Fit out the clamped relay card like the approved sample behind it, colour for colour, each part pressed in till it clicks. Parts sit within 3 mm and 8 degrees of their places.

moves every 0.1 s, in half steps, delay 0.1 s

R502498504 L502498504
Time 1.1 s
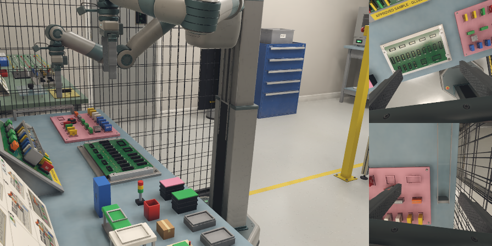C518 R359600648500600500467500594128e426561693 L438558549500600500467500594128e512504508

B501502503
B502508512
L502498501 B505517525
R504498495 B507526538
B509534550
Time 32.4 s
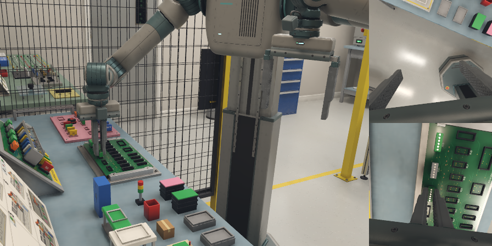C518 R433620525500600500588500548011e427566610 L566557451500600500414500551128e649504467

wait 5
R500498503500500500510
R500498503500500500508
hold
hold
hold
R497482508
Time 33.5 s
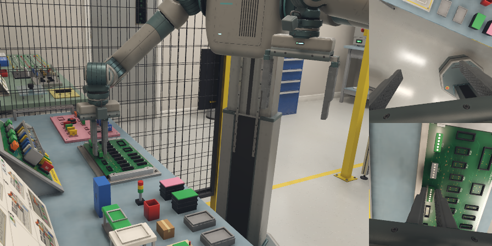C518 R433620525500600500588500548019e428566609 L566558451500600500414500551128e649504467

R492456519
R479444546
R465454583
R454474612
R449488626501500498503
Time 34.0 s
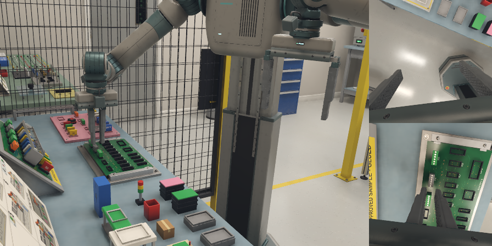C518 R429612534499600500588501548019e424563615 L566558451500600500414500551128e649504467

R449496626e467456624
R449498626
R450498624500500500500
R450498627
R450498627
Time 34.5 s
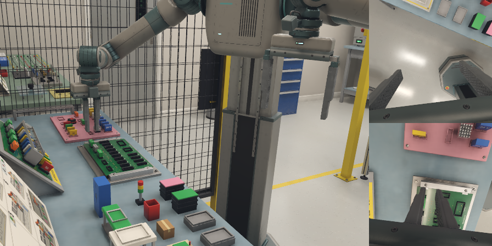C518 R418612561500600500588500548022e417554643 L566558451500600500414500551128e649504467

R449498626
R449498626
R449500626
R452498621e483360584
R456498609e472330556
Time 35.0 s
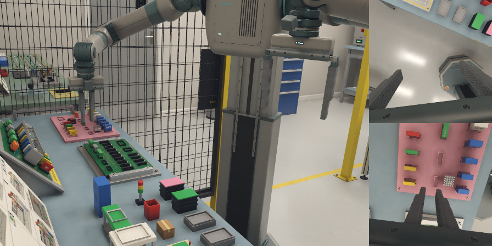C518 R406612588500600499588500548022e414533670 L566557452500600500414500551128e648504467

R460496599e461306516
R461500595e456294478
R462502593e468316459
R466506589e481366462
R470514575e492428474
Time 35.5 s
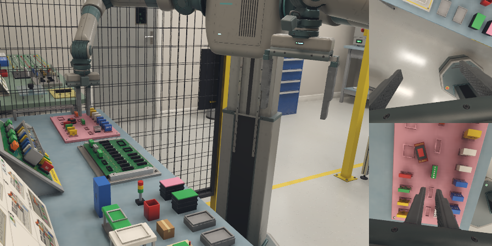C518 R397613610500600500587500549022e407492674 L566558451500600500414500551128e648504467

R481518553
R492514529
hold
hold
hold
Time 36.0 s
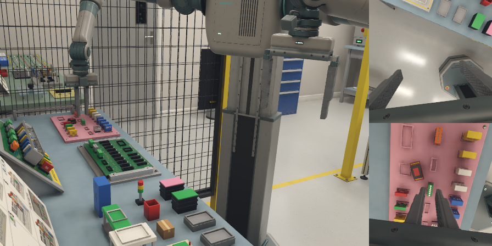C518 R393615618500600500588500548022e406481671 L566557452500600500414500551128e648504467

R503498502
R503498502
R503508502
R503528500
R504540498
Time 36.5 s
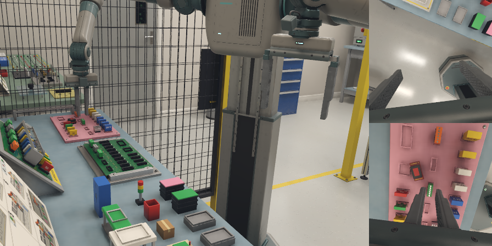C518 R394616618500600500588500548022e406482671 L566557451500600500414500551128e648504467

R503540500
R503528500
R502516501
hold
hold
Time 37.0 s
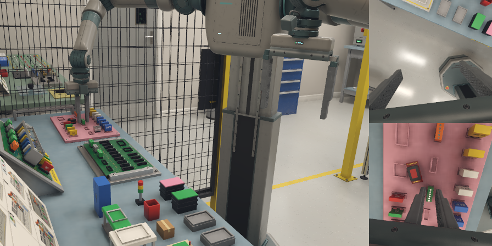C518 R394623618500600500588500548022e407494675 L566557452500600500414500551128e648504467

hold
R502498501500498500478
hold
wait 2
R503494500
R503470500
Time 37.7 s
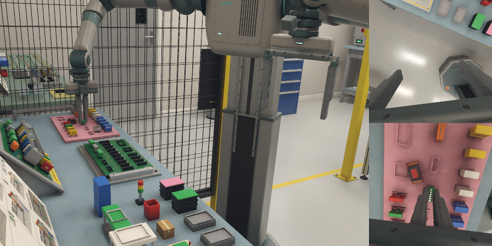C518 R394623618500600500587500549011e407494675 L566557452500600500414500551128e648504467

R505444496
R517426470
R532426439
R542446414
R542466407
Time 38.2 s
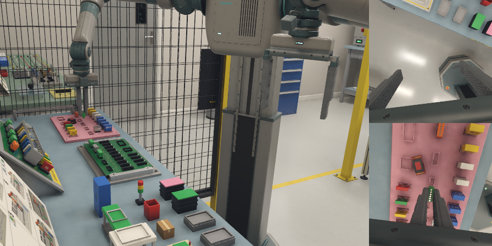C518 R396613613500600500587500549011e406484672 L566557451500600500414500551128e648504467

R542484407500502500500e532700531
R544492401e534716500
R547498394
R553500383
R555498377
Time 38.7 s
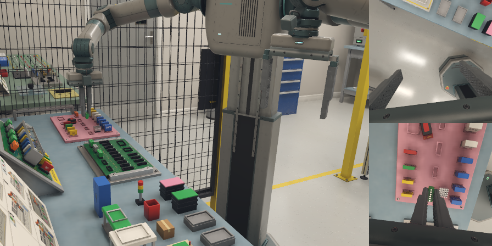C518 R405609592500600500588500548011e411520674 L566557452500600500414500551128e648504467

R557498373
R557498376e510602374
R556498378e508580370
R555496379e512566368
R555498379
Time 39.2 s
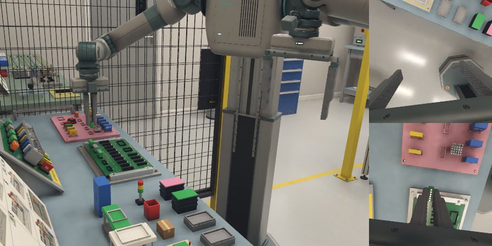C518 R417609565500600500588500548011e414547650 L566558451500600500414500551128e648504467

R555498379
R556498378
R556498378
R555498379
R554502381
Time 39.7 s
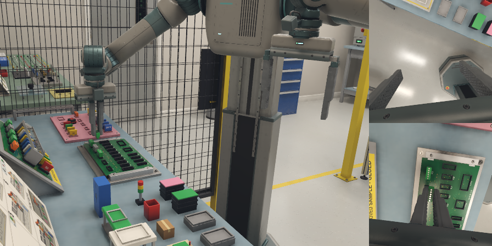C518 R429609538500600500588500548011e420559621 L566558451500600500414500551128e648504467

R552510384e540514381
R545524400
R530540435
R515546469
R504534495
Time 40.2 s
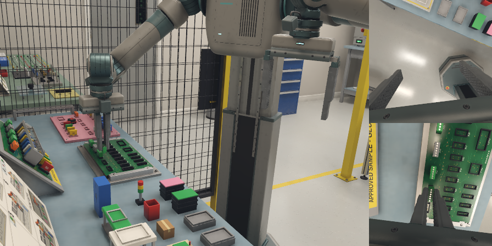C518 R439613515500600501588500548011e428563597 L566558451500600500414500551128e648504467

hold
hold
hold
hold
R499504502
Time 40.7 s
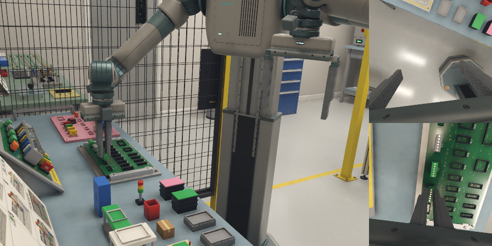C518 R439617514500600500588500548011e430564597 L566557451500600500414500551128e649504467

R499510502
R499518504
R501524506
R501532508
R502540511
